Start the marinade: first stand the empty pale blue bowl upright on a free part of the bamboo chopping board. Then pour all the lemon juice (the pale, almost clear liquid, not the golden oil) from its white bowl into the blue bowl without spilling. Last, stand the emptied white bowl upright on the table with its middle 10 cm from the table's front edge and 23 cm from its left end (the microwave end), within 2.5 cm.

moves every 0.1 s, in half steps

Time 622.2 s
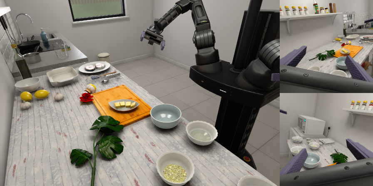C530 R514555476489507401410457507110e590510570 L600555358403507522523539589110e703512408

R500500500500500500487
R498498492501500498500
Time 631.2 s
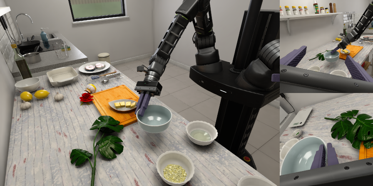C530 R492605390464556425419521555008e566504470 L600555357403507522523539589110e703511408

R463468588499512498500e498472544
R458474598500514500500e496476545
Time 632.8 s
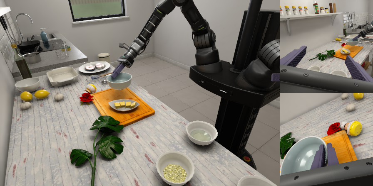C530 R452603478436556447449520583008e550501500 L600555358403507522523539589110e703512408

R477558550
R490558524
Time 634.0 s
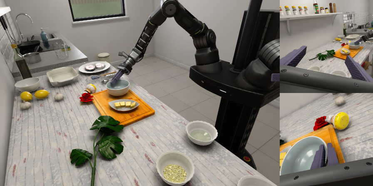C530 R449617485435556448451521584013e539512497 L599555358403507522523539589110e703512408

hold
hold
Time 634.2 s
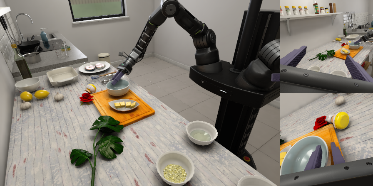C530 R449617485435556448451521584030e539512497 L600555358403507522523539589110e703512408

hold
hold
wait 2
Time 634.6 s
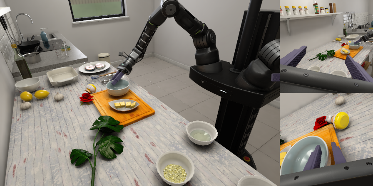C530 R449617485435556448451521584029e539512497 L600555358403507522523539589110e703512408

R506490505
R512478513
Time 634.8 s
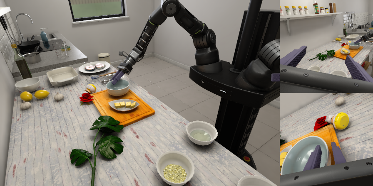C530 R450615486435556448451521584029e539511498 L599555358403507522523539589110e703512408

R523458522
R536442525500498500500
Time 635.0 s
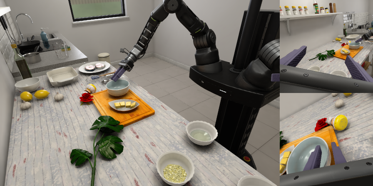C530 R453610489435556448451521584029e542507500 L599555358403507522523539589110e703512408

R556440500499490498500
R571450471499484496500e561448532
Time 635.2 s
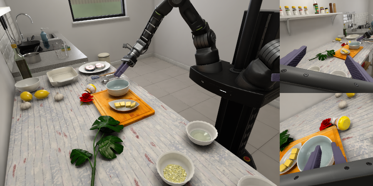C530 R460604488438556445447521582029e549501505 L600555358403507522523539589110e703512408

R573468443498482494500e554460520
R571488421498482494500e542474509
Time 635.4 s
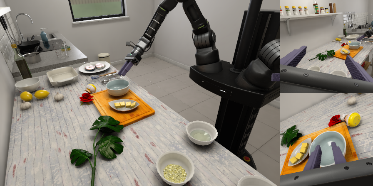C530 R468601481443557441442523578029e555496507 L600555358403507522523539589110e703511408

R569496413499482496500e532482503
R569498413499480496500
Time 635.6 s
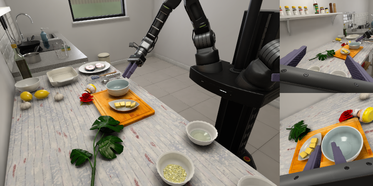C530 R475601471448558437437524574029e559494508 L600555358403507522523539589110e703512408

R569500415498480494500
R567500416498482494500
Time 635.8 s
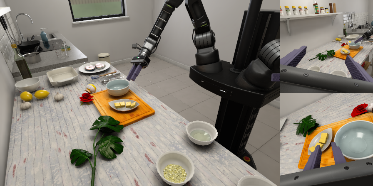C530 R483601461454558433433526569029e562492508 L600555358403507522523539589110e703511408

R567500416498482494500
R569502415496480495500e515496481
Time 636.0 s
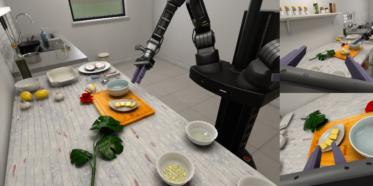C530 R490601452460559430428527564029e564491508 L600555358403507522523539589110e703511408

R569504415497482497500e512498471
R567504416499482496500e511498472
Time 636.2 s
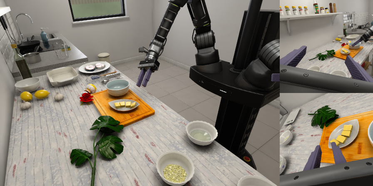C530 R498602442465559427425529559029e566491505 L600555358403507522523539589110e703512408

R568504418498482494500e508500471
R566506418498482494500e509502466
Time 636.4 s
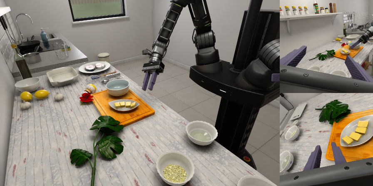C530 R506602433472559424421531554029e567491502 L600555358403507522523539589110e703511408

R568506418499482496500e510504462
R568504418497482497500e509504460
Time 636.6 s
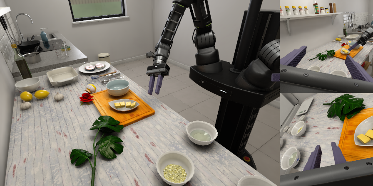C530 R513603423478559422418532548029e568491497 L600555358403507522523539589110e703512408

R568504418497482497500e511506457
R568504420498482494500e512508455
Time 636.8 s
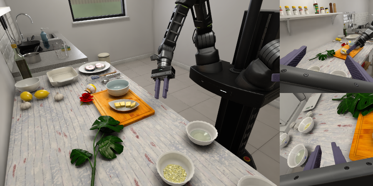C530 R521604414484559421416534542029e569492493 L600555358403507522523539589110e703511408

R568506420498482494500e512510455
R566504420497482497500e512512457
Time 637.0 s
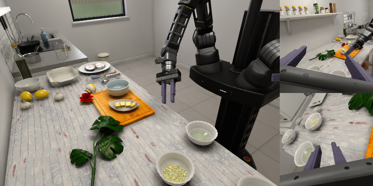C530 R529605404491559420414536536029e571493487 L600555358403507522523539589110e703511408

R561504430497484497500e512512461
R551502439499486496500e509512466
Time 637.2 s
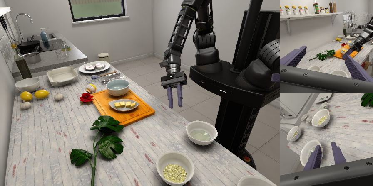C530 R535605396496558419412537530029e572494483 L600555358403507522523539589110e703512408

R537502456499488498500
R527502471499492498500
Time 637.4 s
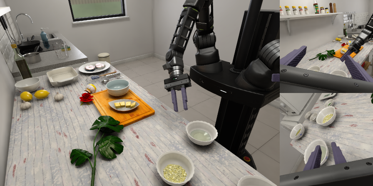C530 R539605392500558419411537527029e573495480 L600555358403507522523539589110e703512408

R513500488
R504498499
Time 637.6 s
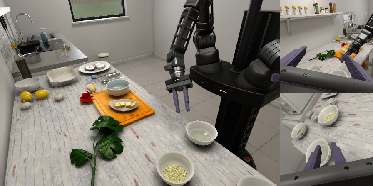C530 R540605391501558419411538526029e573496479 L600555358403507522523539589110e703512408

hold
hold
R502508493
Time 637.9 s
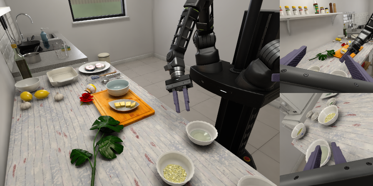C530 R540606390501558419411538526029e573496479 L600555358403507522523539589110e703512408

R506522484
R508544471
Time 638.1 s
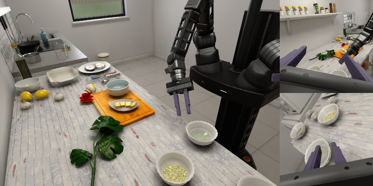C530 R541609388501558419411538526029e573497476 L600555358403507522523539589110e703512408

R511558459
R511558459
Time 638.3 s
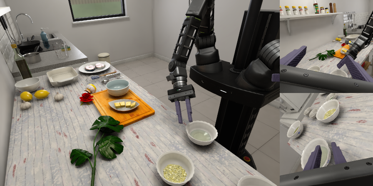C530 R542616382501558419411538526029e572502469 L600555357403507522523539589110e703512408

R511548466e505542446
R508532477
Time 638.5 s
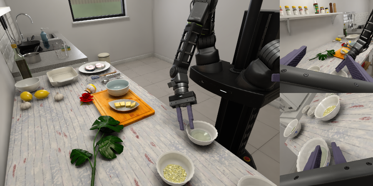C530 R543621379501558419411538526029e573507463 L600555358403507522523539589110e703511408

R507518488
R503508495
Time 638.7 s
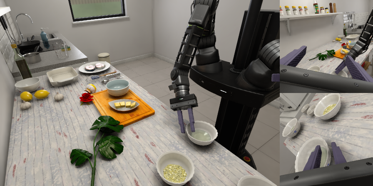C530 R544623377501558419411538526029e573509460 L600555358403507522523539589110e703511408

hold
hold
hold
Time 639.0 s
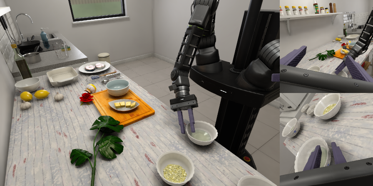C530 R544623377501558419411538526029e573509460 L600555358403507522523539589110e703511408

R499498504498500501470
hold
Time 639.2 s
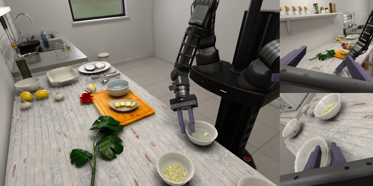C530 R544623378501558418411538526029e573509460 L600555358403507522523539589110e703511408

R501500502500500500500
hold
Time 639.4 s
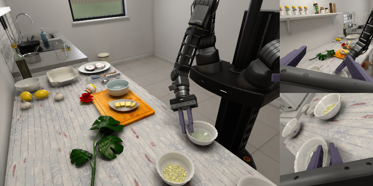C530 R544623377501558418411538526015e573509460 L600555358403507522523539589110e703511408

R501498502
hold
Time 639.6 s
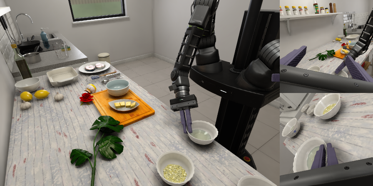C530 R544623377501558419411538526007e573509460 L600555358403507522523539589110e703511408

hold
hold
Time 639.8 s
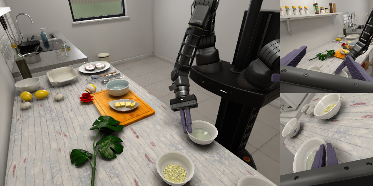C530 R544623377501558419411538526007e573509460 L600555358403507522523539589110e703511408

hold
hold
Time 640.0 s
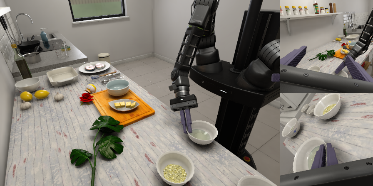C530 R544623377501558419411538526007e573509460 L600555358403507522523539589110e703511408

hold
hold
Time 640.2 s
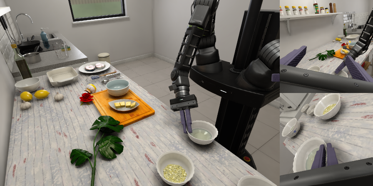C530 R544623377501558419411538526007e573509460 L600555358403507522523539589110e703511408

R499488502
R499476504
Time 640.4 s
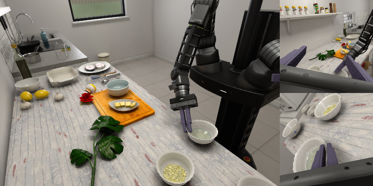C530 R543622377501558418411538526007e573509461 L600555358403507522523539589110e703511408

R498458507
R496444509
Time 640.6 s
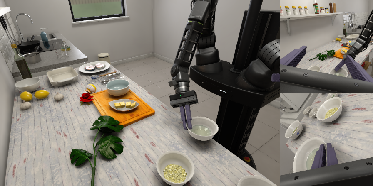C530 R543617378501558419411538526007e573506464 L600555358403507522523539589110e703511408

R496450507
R497466505
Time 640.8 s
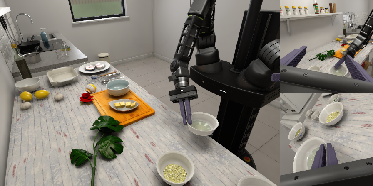C530 R543612379501558419411538526007e574502468 L600555358403507522523539589110e703511408

R499482502
R499492502
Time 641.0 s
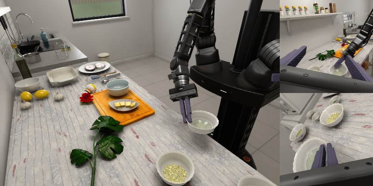C530 R542610379501558419411538526007e574501470 L600555358403507522523539589110e703511408

hold
hold
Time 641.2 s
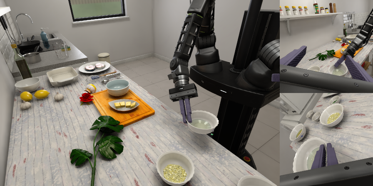C530 R542610379501558419411538526007e574501470 L600555358403507522523539589110e703511408

R495496512499502498500e504498501
R487492520499504498500
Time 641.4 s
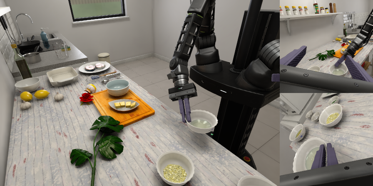C530 R541610380500558419412538527007e574501470 L600555358403507522523539589110e703511408

R478488531500506500500
R467486545500510500500
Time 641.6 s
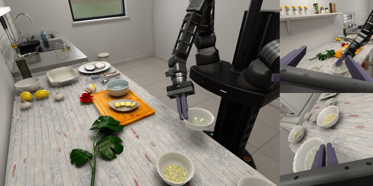C530 R538609384498558419412538530007e574500472 L600555358403507522523539589110e703511408

R458482562499514498500
R447476576498518499500
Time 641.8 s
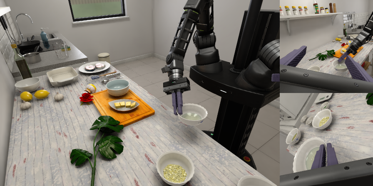C530 R533607391493558419414538535007e572497476 L600555358403507522523539589110e703511408

R439474584498520501500e493476554
R436472587500520500500e494476558
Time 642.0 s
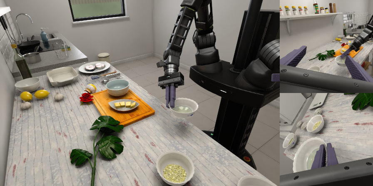C530 R526604401486558419417538541007e571495482 L600555358403507522523539589110e703512408

R436472589500520500500e494478566
R434474590500520500500e493482569
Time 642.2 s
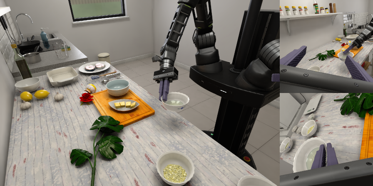C530 R519601411480558421421538548007e571492490 L600555358403507522523539589110e703512408

R435476592499522498500e493484569
R435476592499522498500
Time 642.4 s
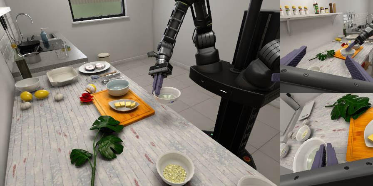C530 R512599421474558423425538554007e570490497 L600555358403507522523539589110e703512408

R435480592500520500500
R433484592500520500500
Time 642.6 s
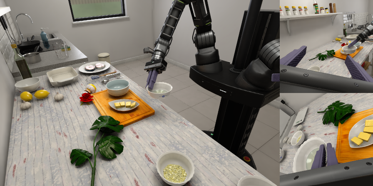C530 R504597431468558425429538560007e569489505 L600555358403507522523539589110e703511408

R435488592500522500500
R434492594500522500500
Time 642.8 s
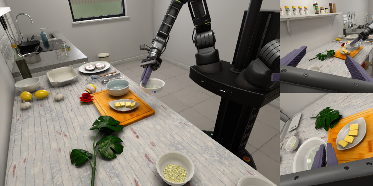C530 R497596441462558428435538566007e569489512 L600555358403507522523539589110e703511408

R434494594500522500500
R433496592500522500500e497504520
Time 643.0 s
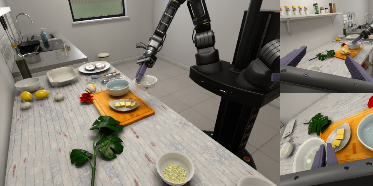C530 R489595451456558432440538571007e568489516 L600555358403507522523539589110e703511408

R436498594504522501500e498502513
R436498594509522502500e499502517
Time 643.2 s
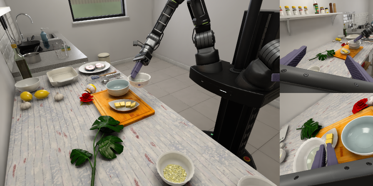C530 R482595462450560437446536576007e568490517 L600555358403507522523539589110e703511408

R434496596511522501500e501502516
R434494596513522502500e499502511
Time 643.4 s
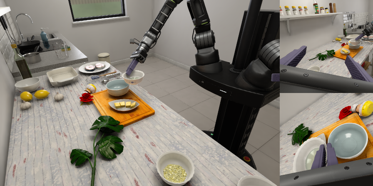C530 R476595470446561442451533581007e568490519 L600555358403507522523539589110e703512408

R434492596516524504500
R436494596516524504500
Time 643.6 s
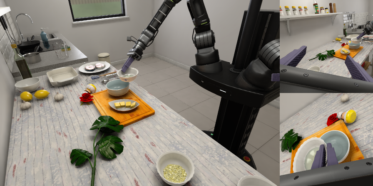C530 R467594483439565454460526588007e568490520 L600555358403507522523539589110e703511408

R439494591514522504500
R441492584512520507500
